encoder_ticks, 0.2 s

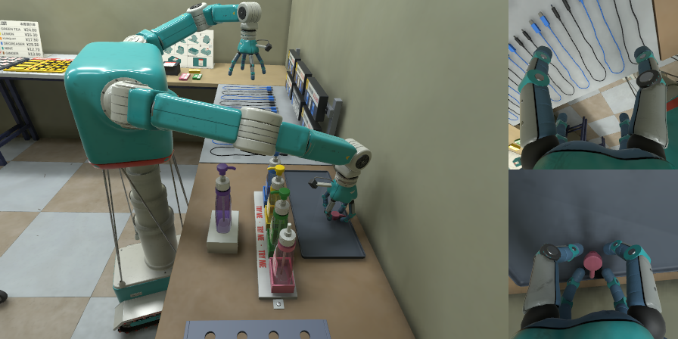R joints 79 58 -99 52 111 -68 -15, 571 -466 26, 0 0 -100, 94 35 0, 41, tips 0 -27 123, 27 0 123, 0 27 123, -27 0 123. L joints 105 49 -74 91 -70 97 -25, 463 139 293, 0 0 -100, 0 -100 0, 126, tips 0 73 123, 73 0 123, 0 -73 123, -73 0 123. Torso joints 412. Base. Camera 118 -954 602, 28 77 -57, 95 -31 5
2948,2705,925,2639,3311,1278,1879,41,0,-27,123,27,0,123,0,27,123,-27,0,123,3248,2607,1201,3080,1257,3149,1768,126,0,73,123,73,0,123,0,-73,123,-73,0,123,412,0,0,2048

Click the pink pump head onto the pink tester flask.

2949,2706,924,2640,3311,1277,1879,34,0,-23,123,22,0,123,0,24,123,-24,0,123,3248,2607,1201,3080,1257,3149,1768,126,0,73,123,73,0,123,0,-73,123,-73,0,123,412,0,0,2048
